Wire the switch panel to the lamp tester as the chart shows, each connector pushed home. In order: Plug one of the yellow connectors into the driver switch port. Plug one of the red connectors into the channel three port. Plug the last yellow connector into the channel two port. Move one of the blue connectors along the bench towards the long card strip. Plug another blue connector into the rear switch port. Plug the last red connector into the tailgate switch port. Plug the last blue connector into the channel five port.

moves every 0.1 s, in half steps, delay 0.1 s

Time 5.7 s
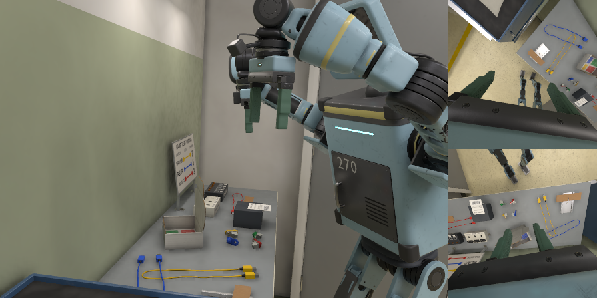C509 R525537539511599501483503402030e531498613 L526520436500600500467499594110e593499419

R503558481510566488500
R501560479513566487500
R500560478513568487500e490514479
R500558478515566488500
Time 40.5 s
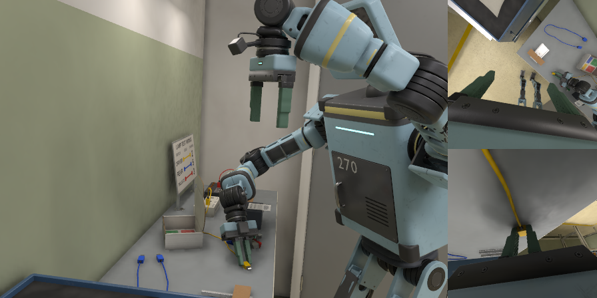C509 R527636519521581445594500535017e540577621 L526520436499600500467499594110e593499419

R497480501
R497452501499500502500
R498416499492500502500
R501396498480500502500e495464535
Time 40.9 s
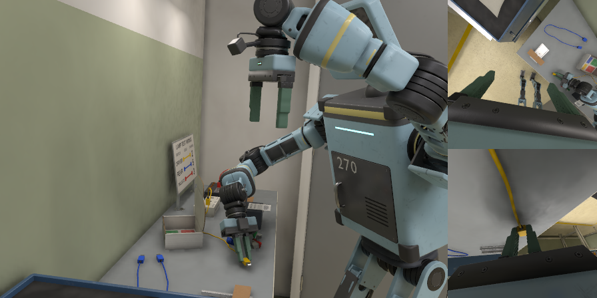C509 R526629519520580444594501535017e539573623 L526520436499600500467499594110e593499419

R499382494461500506500
R499378494444500507500
R497378501436502507500
R494378506442502508500
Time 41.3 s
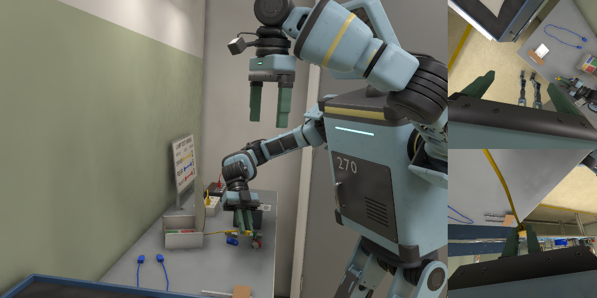C509 R526603518517559421593516532017e543569636 L526520436499600500467499594110e593499419

R494382513464504508500
R495388523488504504500
R493398538507506500500
R490410553521506501500
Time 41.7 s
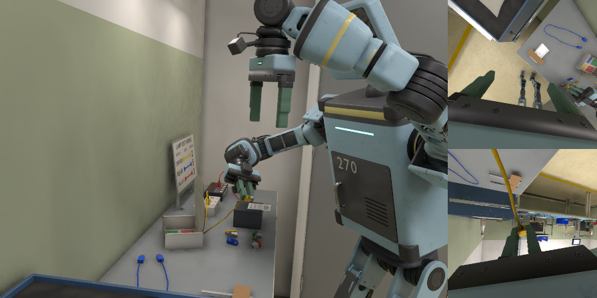C509 R525578522512543411593527525017e545560644 L526520436499600500467499594110e593499419

R488422571527508506500
R484434585529512507500
R481452597531516508500
R480468606531516510500
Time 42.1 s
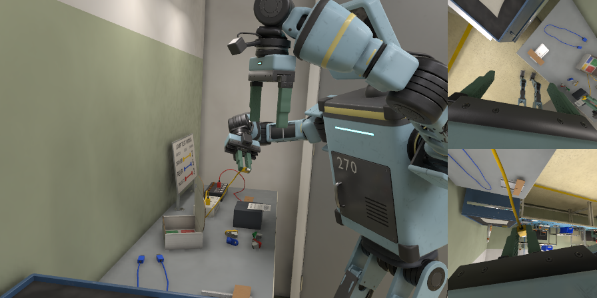C509 R522561539503560420594525522017e549545654 L526520436499600500467499594110e593499419

R480478610532518513500
R478486614535520513500
R477492618536522514500
R477496618536524514500
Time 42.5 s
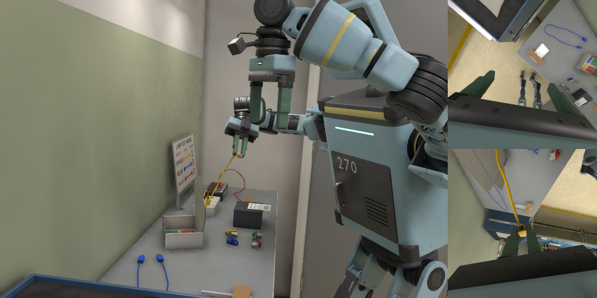C509 R518557564486578439594529515017e562534664 L526520436499600500467499594110e593499419

R478496621536526514500
R477498623537526512500
R477500623540526511500
R478504624540528511500
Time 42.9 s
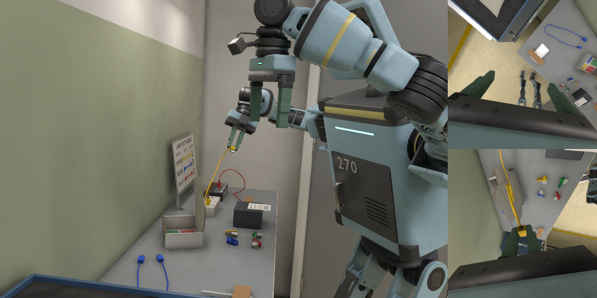C509 R513556591468589466593536506017e574528670 L526520436499600500467499594110e593499419

R479506622539528510500e545480515
R481506623539528510500e540486511
R480506625537530509500
R481508623537530509500
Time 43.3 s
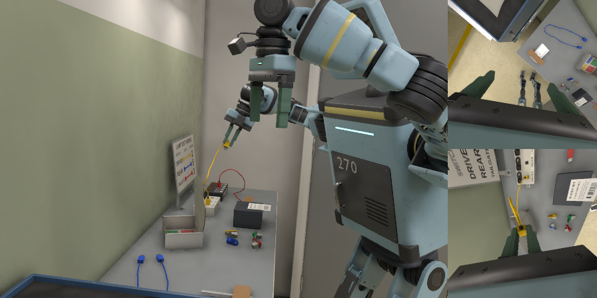C509 R509556618458591501590542497017e584523673 L526520436499600500467499594110e594499419

R483514620535528508500
R483516620533528507500
R485520621533526507500
R484526618532526509500
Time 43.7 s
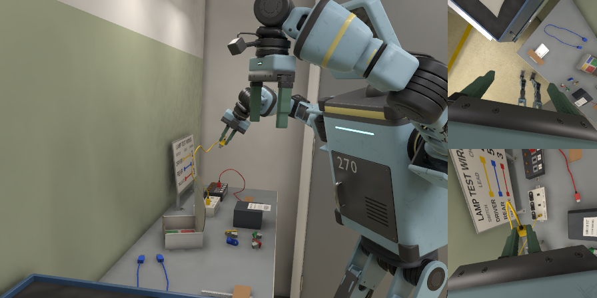C509 R506559644456584533586549489017e591519674 L526520436499600500467499594110e594499419

R485532616531526508500e507494500
R486540612529524507500
R487550606530524505500
R491560601529522499500
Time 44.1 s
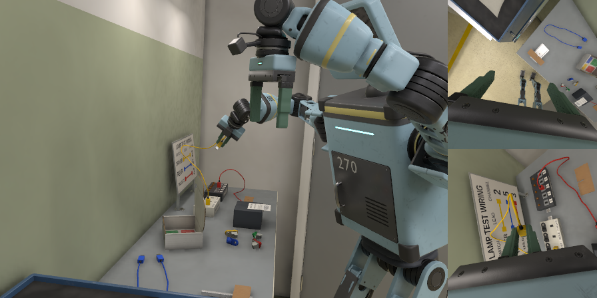C509 R503566670461571559581557485017e591518674 L526520436499600500467499594110e594499419

R494572588527518479500
R498582577525516457500
R501588565520510442500
R503592552516506434500
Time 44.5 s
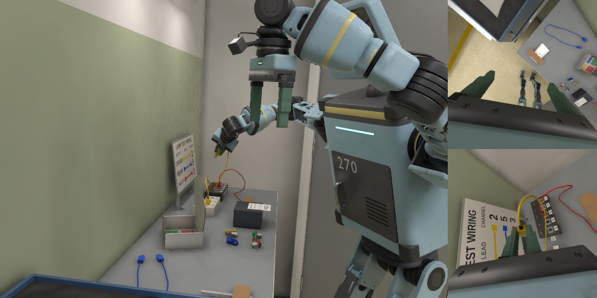C509 R502581688484563576589542484017e578526672 L526520436499600500467499594110e594499419

R504598538511504438500
R503606528505500447500
R504596517503498469500
R500578507500500488500
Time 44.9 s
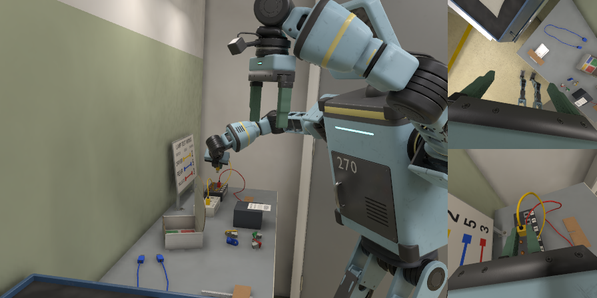C509 R503602697512559580598503483017e566541666 L526520436499600500467499594110e594499419

R499552502499500497500
R501530498
R501514498
R498506499
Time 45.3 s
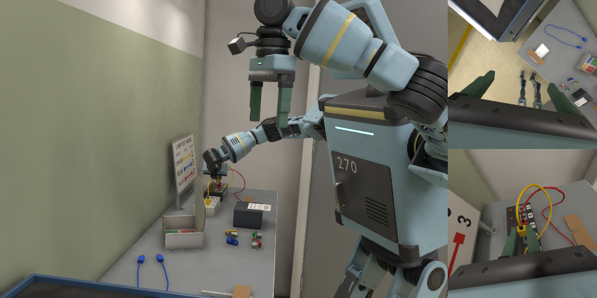C509 R503612697514558580599501483017e564545664 L526520436499600500467499594110e594499419

hold
hold
hold
R502498501
R501496503
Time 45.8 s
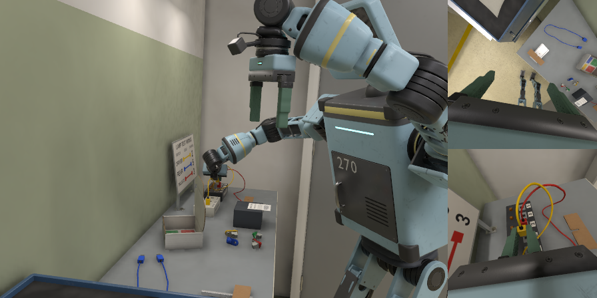C509 R503612697514558580599501483017e564545664 L526520436499600500467499594110e593499419

hold
R501500503
hold
hold
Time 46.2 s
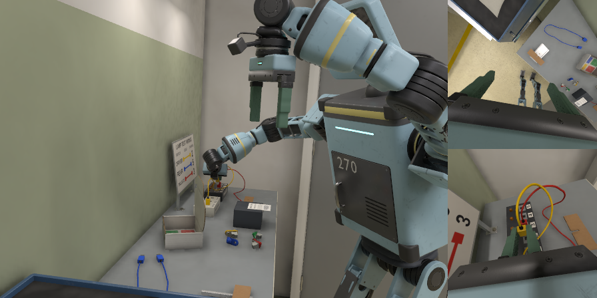C509 R503612698514558580599501483017e564545664 L526520436499600500467499594110e593499419

hold
R502506501
R503514502
R503518502
R502518501498498499500
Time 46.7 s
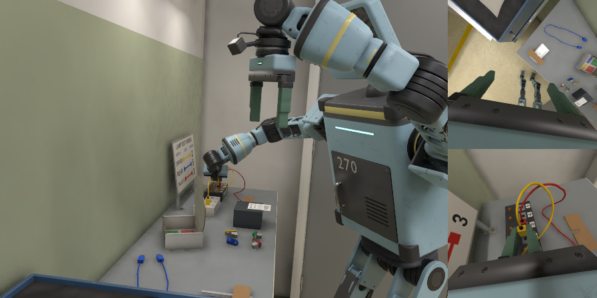C509 R504614698514558580599501483017e564546664 L526520436499600500467499594110e593499419

R500518500
R500514500500500500500
R500512500
R500510500
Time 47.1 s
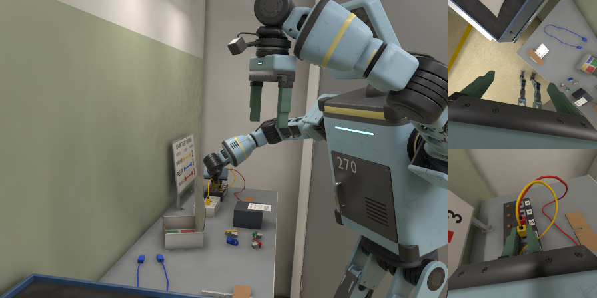C509 R504617698513559580599500483017e563547663 L526520436499600500467499594110e593499419

R500512500
R500512500
R500514500
R500520500
